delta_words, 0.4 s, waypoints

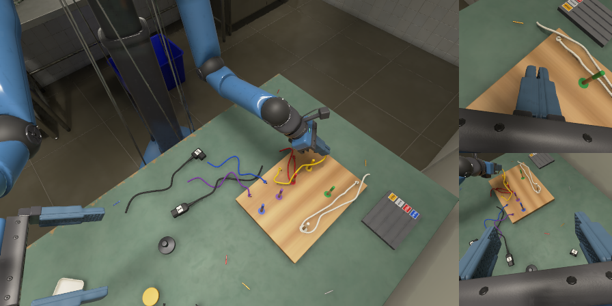R -192 346 51, 78 58 23, 29 0 -96, 94. L 274 657 389, 75 64 -17, -22 0 -98, 3. Base. Camera 762, -2 86 50, 100 3 0

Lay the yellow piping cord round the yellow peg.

R left 1 L left 142 down 39 near 5 ccw 10 tipleft 2 close 3 B500500500
